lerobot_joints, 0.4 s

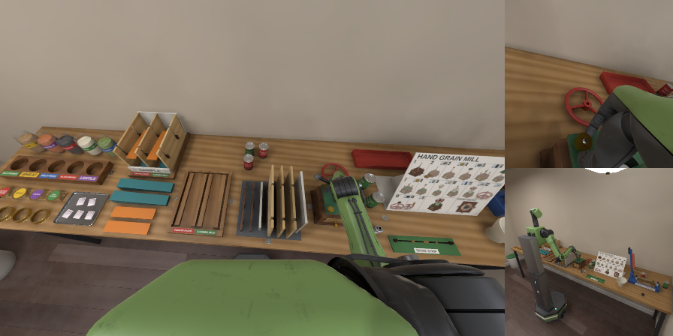R joints -7 25 109 -73 53, 443 -334 128, 5 7 -100, 74 -67 0, 12, tips 13 29 124, 15 66 125, 7 44 63, -10 43 56. Torso joints 922. Base. Head 0 58. Camera 119 0 803, 53 0 -85, 0 -100 0
{"j1.pos": -6.9, "j2.pos": 25.5, "j3.pos": 109.1, "j4.pos": -73.4, "j5.pos": 53.2, "grip.pos": 12, "thumb_x.pos": 13.0, "thumb_y.pos": 28.7, "thumb_z.pos": 123.5, "index_x.pos": 15.2, "index_y.pos": 66.1, "index_z.pos": 125.0, "middle_x.pos": 6.5, "middle_y.pos": 44.4, "middle_z.pos": 63.2, "ring_x.pos": -9.8, "ring_y.pos": 42.7, "ring_z.pos": 56.0, "t1.pos": 922.1, "forward.pos": 0.0, "left.pos": 0.0, "turn_left.pos": 0.0, "pan.pos": 0.0, "tilt.pos": 57.9}

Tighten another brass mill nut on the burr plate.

{"j1.pos": -6.9, "j2.pos": 25.4, "j3.pos": 109.0, "j4.pos": -73.4, "j5.pos": 53.0, "grip.pos": 19, "thumb_x.pos": 15.3, "thumb_y.pos": 23.8, "thumb_z.pos": 124.5, "index_x.pos": 15.2, "index_y.pos": 70.2, "index_z.pos": 126.0, "middle_x.pos": 6.5, "middle_y.pos": 43.6, "middle_z.pos": 73.2, "ring_x.pos": -9.8, "ring_y.pos": 40.7, "ring_z.pos": 64.9, "t1.pos": 922.2, "forward.pos": 0.0, "left.pos": 0.0, "turn_left.pos": 0.0, "pan.pos": 0.0, "tilt.pos": 57.9}
